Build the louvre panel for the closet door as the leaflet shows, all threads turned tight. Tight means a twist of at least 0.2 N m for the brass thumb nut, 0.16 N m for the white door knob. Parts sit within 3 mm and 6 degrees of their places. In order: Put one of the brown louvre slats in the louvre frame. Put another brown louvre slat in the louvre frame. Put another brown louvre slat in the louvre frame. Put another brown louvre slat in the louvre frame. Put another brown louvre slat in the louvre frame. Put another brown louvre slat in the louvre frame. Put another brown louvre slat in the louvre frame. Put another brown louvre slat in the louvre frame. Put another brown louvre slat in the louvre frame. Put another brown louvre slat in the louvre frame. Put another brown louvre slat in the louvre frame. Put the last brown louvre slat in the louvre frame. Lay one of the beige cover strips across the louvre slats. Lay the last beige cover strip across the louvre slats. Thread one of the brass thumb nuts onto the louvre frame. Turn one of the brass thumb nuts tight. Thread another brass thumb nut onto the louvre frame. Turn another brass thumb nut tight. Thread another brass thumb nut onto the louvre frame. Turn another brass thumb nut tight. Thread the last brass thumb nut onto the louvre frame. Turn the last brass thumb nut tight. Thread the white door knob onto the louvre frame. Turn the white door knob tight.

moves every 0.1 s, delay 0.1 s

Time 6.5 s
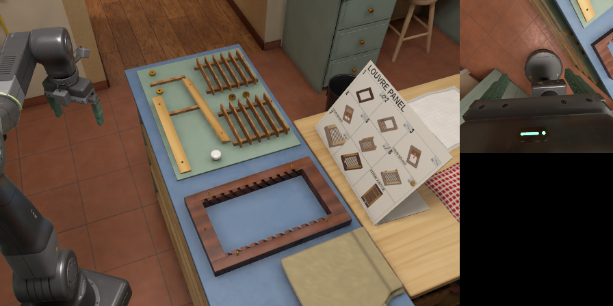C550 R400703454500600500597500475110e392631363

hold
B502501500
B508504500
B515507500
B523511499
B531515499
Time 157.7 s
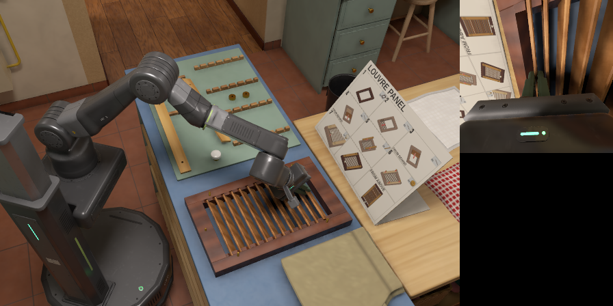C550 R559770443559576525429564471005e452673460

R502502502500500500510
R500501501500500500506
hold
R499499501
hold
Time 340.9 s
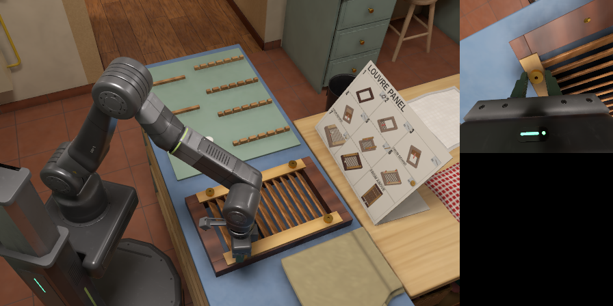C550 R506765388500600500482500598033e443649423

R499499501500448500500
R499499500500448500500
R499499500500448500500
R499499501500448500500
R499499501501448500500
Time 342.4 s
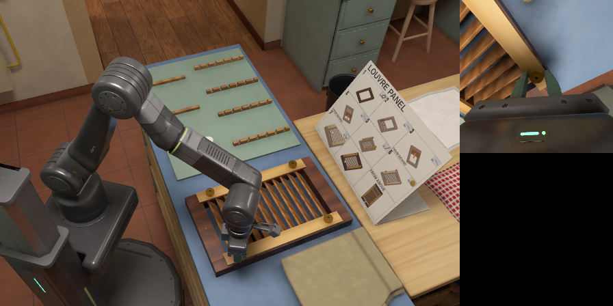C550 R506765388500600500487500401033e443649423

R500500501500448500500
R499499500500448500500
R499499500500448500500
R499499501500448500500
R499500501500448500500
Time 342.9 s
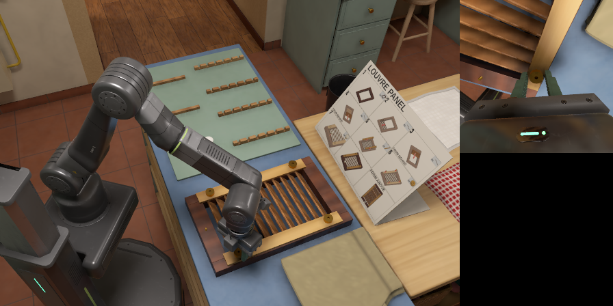C550 R506765388500600500575500434033e443649423

R499499501500451500467
R499499501500467500500
R500499501500485499500
R499500501500495499500
hold
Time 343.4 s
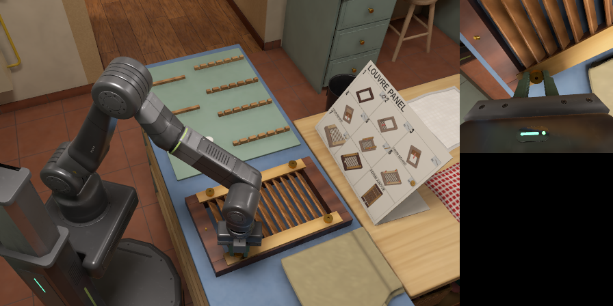C550 R506765388500600500600500498026e443649423

R499499500500500500500
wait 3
R499500501500522500500
R499500501500543500500
R499500501500551500500
R499500500500552500500
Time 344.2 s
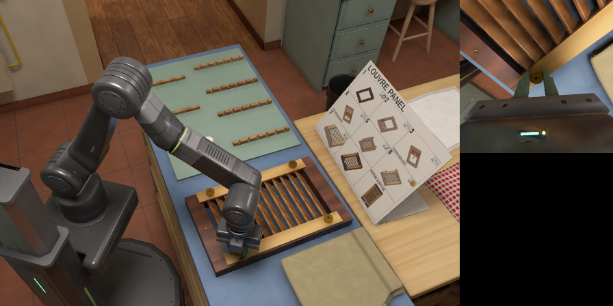C550 R506765388500600500595500468025e442649423

R499500500500552500500
R499500500500552500500
R499500501500552500500
R499500501500552500500
R499500501500552500500
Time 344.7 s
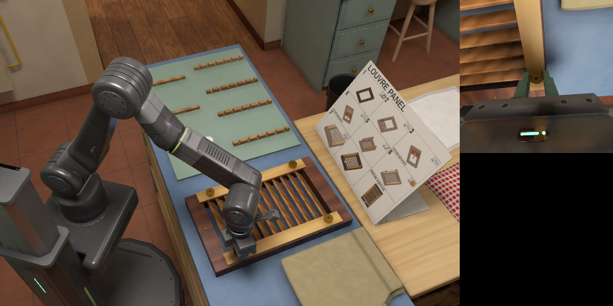C550 R506766388500600500536500407025e443649423

R499500501500552500500
R499500501500552500500
R499500501500552500500
R499500501500552500500
R499500501500552500500
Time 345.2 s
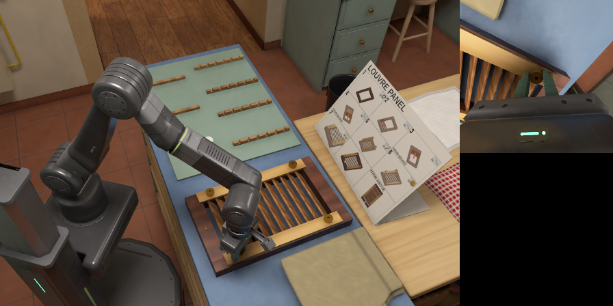C550 R506766388500600500435500424025e443649423

R499500501500552500500
R499500501500552500500
R499500501500552500500
R499500501500552500500
R499500501500552500500
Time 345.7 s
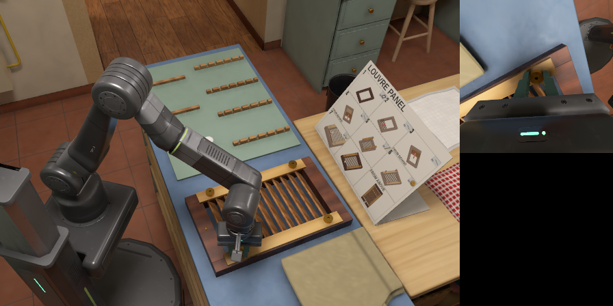C550 R506766388500600500400500501025e443649423

R499500501500552500500
R499500501500552500500
R499500501500552500500
R499500501500552500500
R499500501500549500510
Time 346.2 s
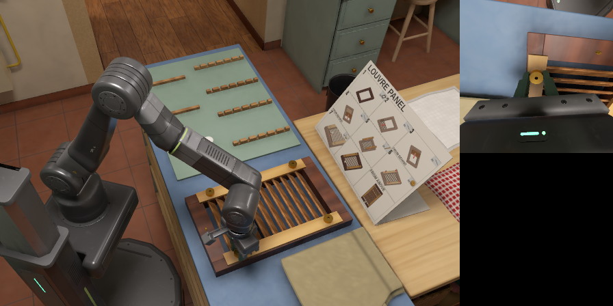C550 R506766388500600500445500584025e443649423

R499499501500533500508
R499499501500516500500
hold
hold
R500500501500500500500
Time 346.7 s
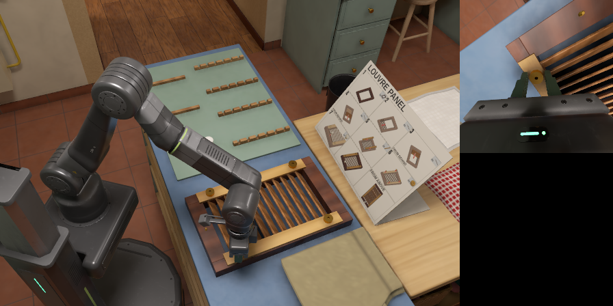C550 R506766388500600500503500600033e442649423

hold
hold
hold
R499499500500478500500
R499499500500456500500
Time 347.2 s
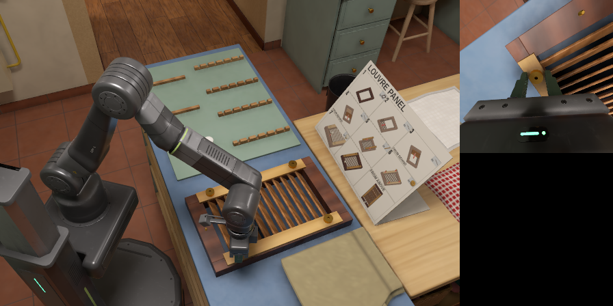C550 R506766388500600500500500600033e443649423

R499499501500448500500
R499499501500447500500
R499499501500447500500
R499500501500447500500
R499500501500447500500
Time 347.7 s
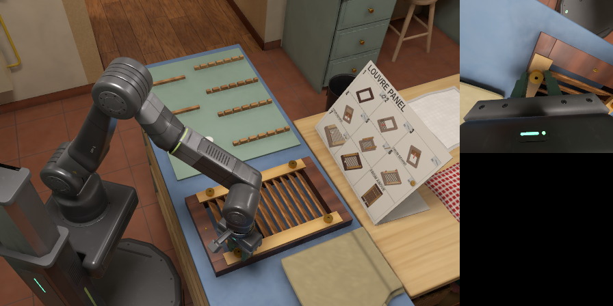C550 R506766388500600500417500556033e443649423

R499499501500447500500
R500499501500447500500
R500499501500448500500
R499500501500448500500
R499500500500447500500
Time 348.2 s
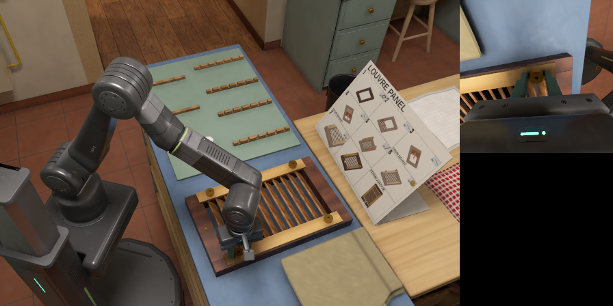C550 R506766388500600500408500461033e443649423

R499499500500447500500
R499499501500447500500
R499499501500447500500
R500499501500447500500
R500499501500447500500
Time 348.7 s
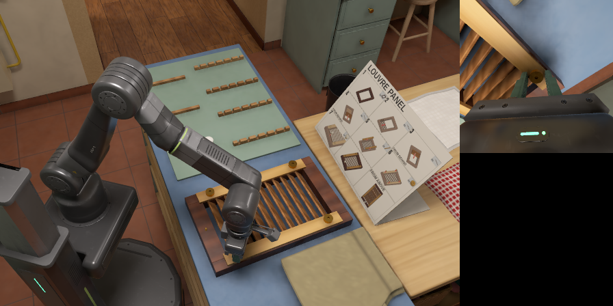C550 R506766388500600500473500404033e443649423

R499500501500448500500
R499500501500448500500
R499499500500447500500
R499499501500447500500
R499499501500447500500
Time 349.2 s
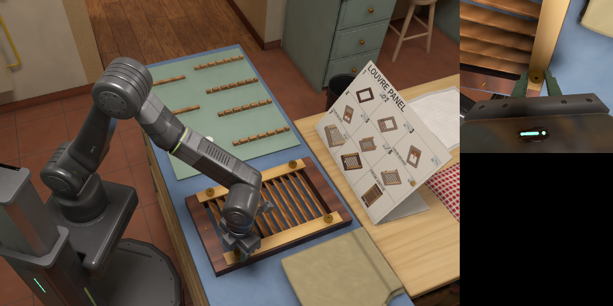C550 R506766388500600500573500432033e443649423

R499500501500447500500
R499500500500447500500
R499499501500447500500
R500499501500450500500
R500499501500466499500
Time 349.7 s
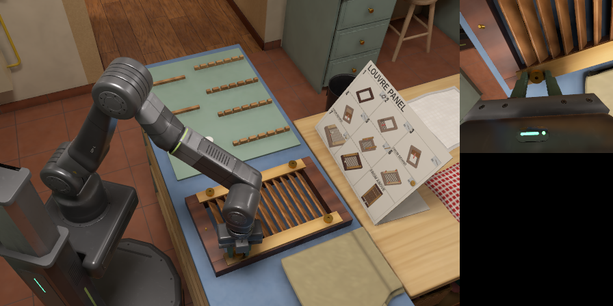C550 R506766388500600500597500524033e443649423

R499500501500483499467
R498499501500492500500
R499499501500496500500
hold
hold
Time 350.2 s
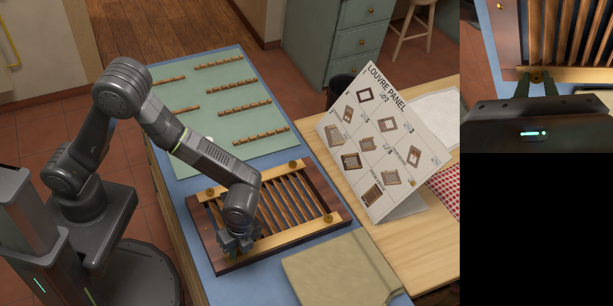C550 R506766388500600500587500549025e442649423

hold
hold
R499500500500522500500
R499500500500544500500
R499500500500552500500
R499500500500553500500
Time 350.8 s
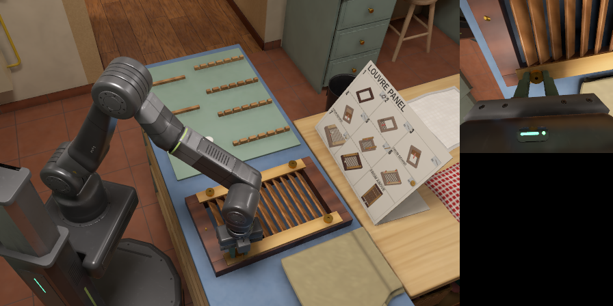C550 R506766388500600500598500519025e442649423

R499500500500553500500
R499500500500553500500
R499500500500553500500
R499500500500553500500
R499500501500553500500
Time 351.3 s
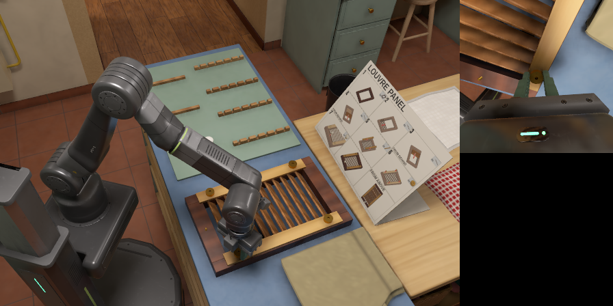C550 R506766388500600500569500428025e443649423

R499500501500553500500
R499500501500552500500
R498500501500552500500
R498500501500553500500
R498500501500553500500
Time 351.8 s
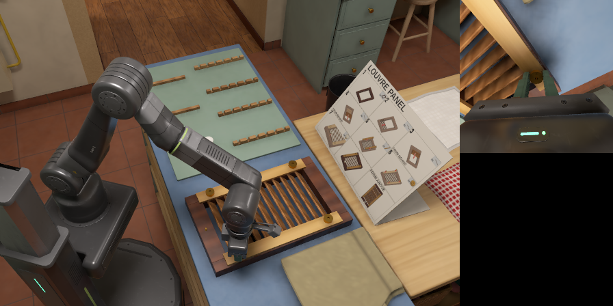C550 R506766388500600500488500401025e443649423

R499500501500553500500
R499500501500553500500
R499500501500553500500
R499500501500553500500
R499500501500553500500
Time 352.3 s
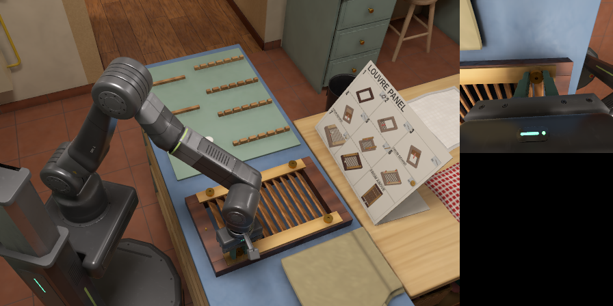C550 R506766388500600500406500466025e443649423

R499500501500550500500
R499500501500537500500
R499500501500524500500
R499500501500518500500
R499500501500516500500
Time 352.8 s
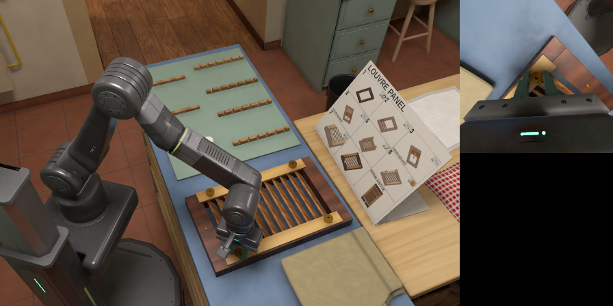C550 R506766388500600500409500541025e443649423

R499500501500516500500
R499500501500516500500
R499500501500517500500
R499500501500517500500
R499500501500517500500
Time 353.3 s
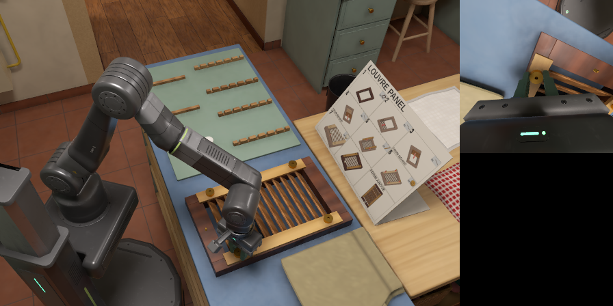C550 R506766388500600500425500566025e443649423

R499500501500517500510
R499500501500513500507
R499500501500508500500
hold
R500499501
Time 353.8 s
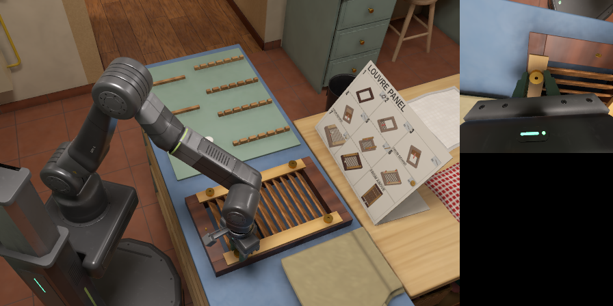C550 R506766388500600500442500582033e443649423

hold
hold
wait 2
R499483502500499500500
R498468506500496500516
R494469521500486500500
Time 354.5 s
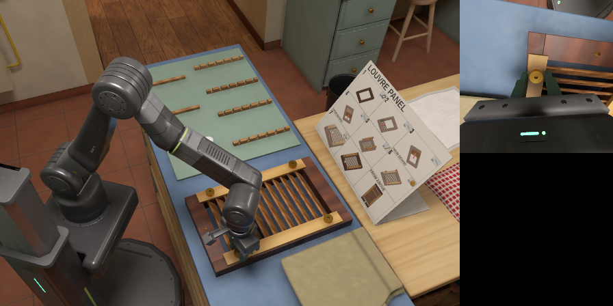C550 R506763388500600500443500582033e441648423

R491480537500474500500
R489491548500467500500
R488499552500464500500
R487502554500463500500
R487502554500462500500
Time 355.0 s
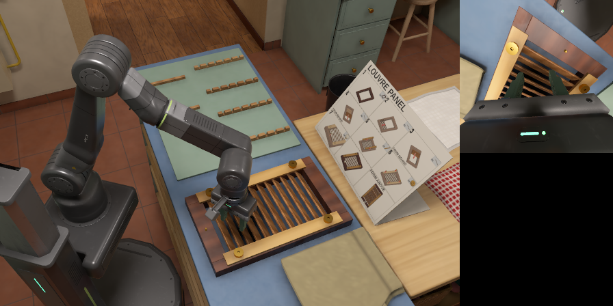C550 R502754407500600500411500546049e431641433

R487502553501462500500
R487502553501463500500
R487502553501463500500
R487502553500463500500
R487502552500463500500
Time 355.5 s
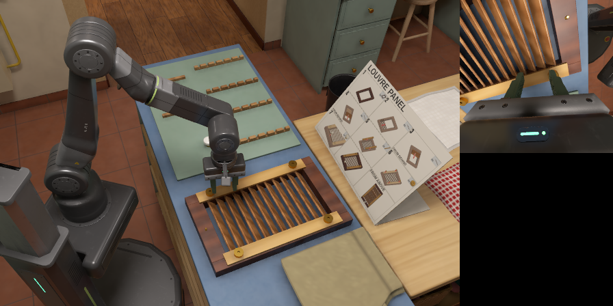C550 R495756436500600500403500477049e424638444

R487502553501462501500
R488502553501462501500
R488502553501463500500
R487502552501463500500
R487502552501463500500
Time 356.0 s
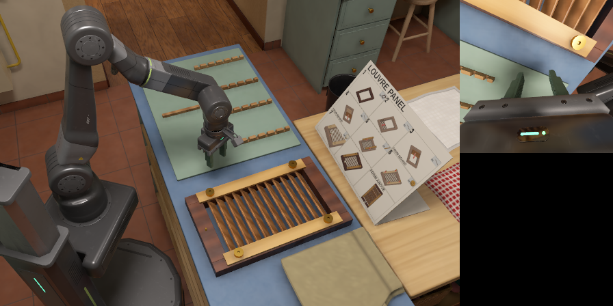C550 R489757465500600500442500419049e420637454

R488502552501463500500
R488503550501465500500
R490507538500473500500
R493511525500482500500
R496507512501491500500
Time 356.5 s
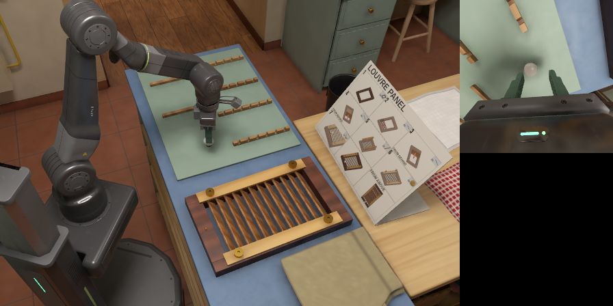C550 R483759491500600499502499400049e419639464

R498502504
hold
hold
R500499499
hold
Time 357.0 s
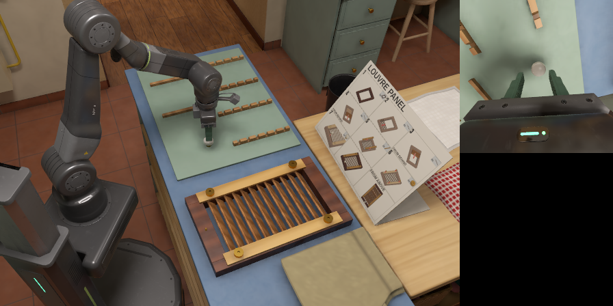C550 R482761495500600500510500401049e420640467

R500499498
hold
hold
hold
R498510498
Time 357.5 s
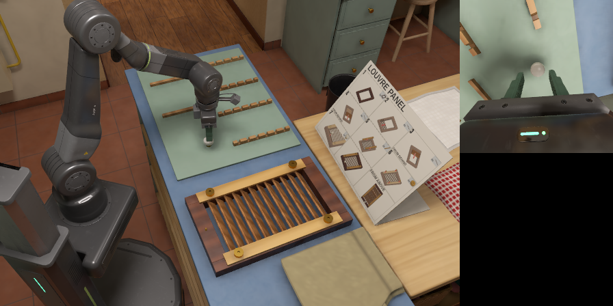C550 R482761494500600500510500401049e420640466

R498521496
R498523497
R498519499500500500460
R499511500500500500460
R499504499500500500460
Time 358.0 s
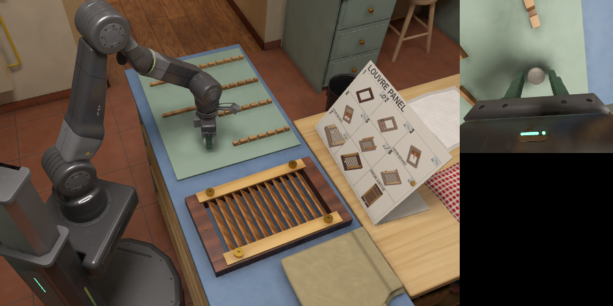C550 R482771493500600500510500401049e424643470

R499499499500500499460
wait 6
R498500500
hold
hold
R499499500
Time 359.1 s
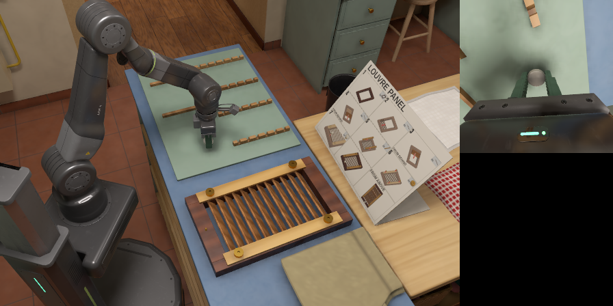C550 R482771493500600500510500401032e425643470

hold
R499496500
R499480500
R499463498500499500500
R498453492500494500500
R499453484500486500500
R500468469500473500500
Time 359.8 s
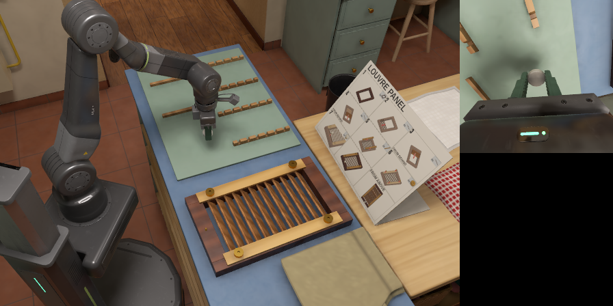C550 R482758492500600500514500401032e417638464

R500486456499462500500
R500497450499457500500
R500501449499455500500
R500502449500455500500
R501501450500455500500
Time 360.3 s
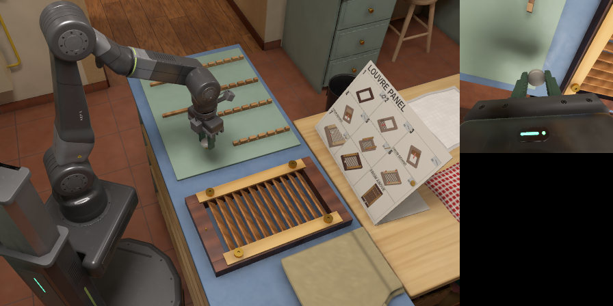C550 R482750470500600500573500432032e410634452

R500501450499455500500
R500502450499455500500
R500502449499455499500
R500501449499456499500
R500501449499456500500
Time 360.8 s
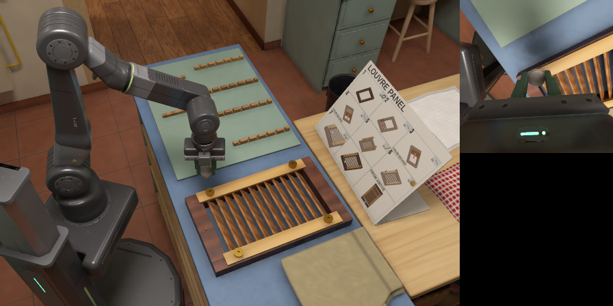C550 R482750445500600501600500501032e410634444

R501502450499455500500
R501502450500455500500
R501501452500457500500
R500501460499465499500
R499501471499474499500
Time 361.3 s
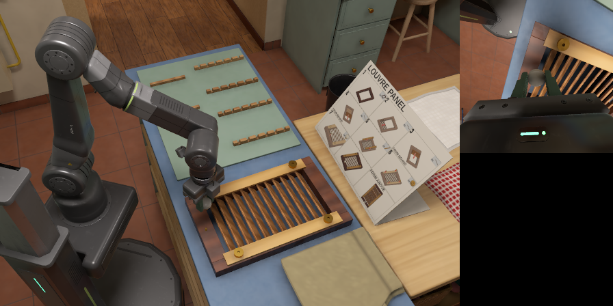C550 R483751415500600501561499579032e414635437

R499500485499485500500
hold
hold
hold
hold
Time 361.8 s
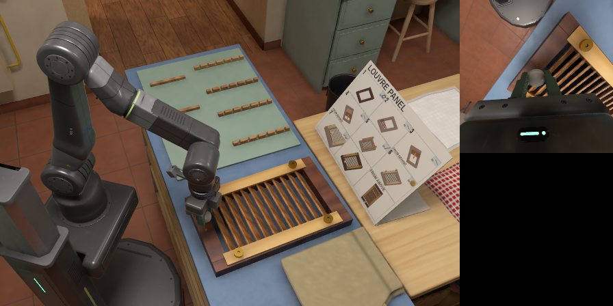C550 R483752407500600500539500592032e416635435

hold
R500500501
hold
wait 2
R499512502
R498525502
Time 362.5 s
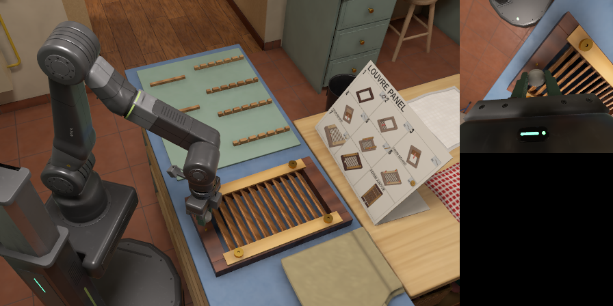C550 R483752407500600500539500592032e416635435

R498527501
R498521501
R499514501
R499508501
R499504501
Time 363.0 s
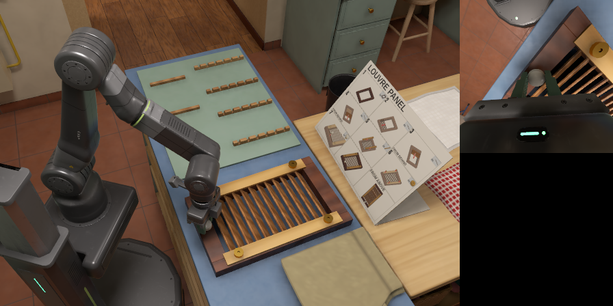C550 R483764408500600500539500592032e424638434

hold
hold
R499501501500522499500
R499501501500545499500
R500501501500554500500
R500501501500555500500
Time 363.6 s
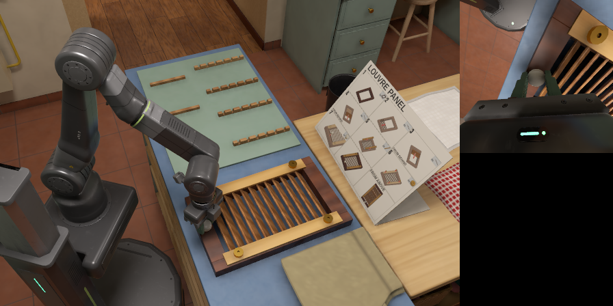C550 R483764408500600500566500575032e424638433

R500501501500555500500
R500501501500555500500
R500501501500556500500
R500501500500556500500
R500501500500555500500
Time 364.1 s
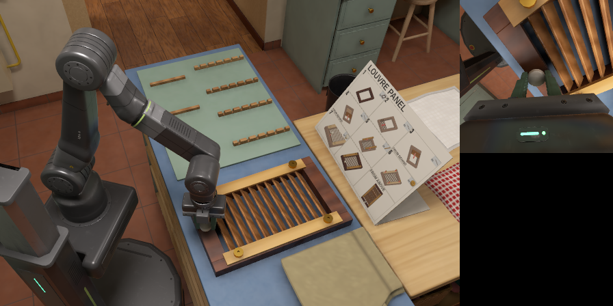C550 R483764408500600500600500493032e424638434

R500501500500555500500
R499501500500555500500
R499501500500555500500
R499501500500556500500
R499501500500556500500
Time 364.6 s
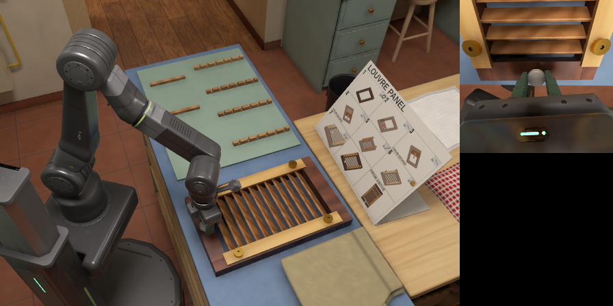C550 R483764408500600500536500407032e425638433

R499501500500555500500
R499501500500555500500
R499501500500555500500
R499501500500555500500
R498501500500555500500
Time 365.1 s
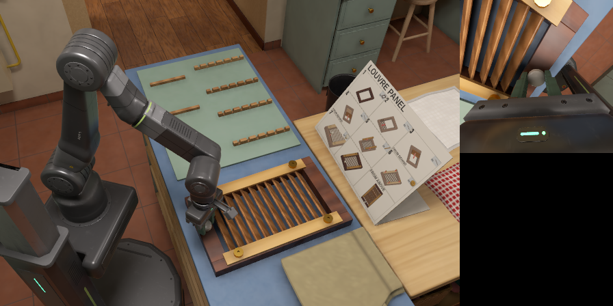C550 R483764407500600500439500421032e425638433

R498501500500556500500
R498501500500556500500
R498501501500555500500
R498501501500555501500
R498501501500555500500
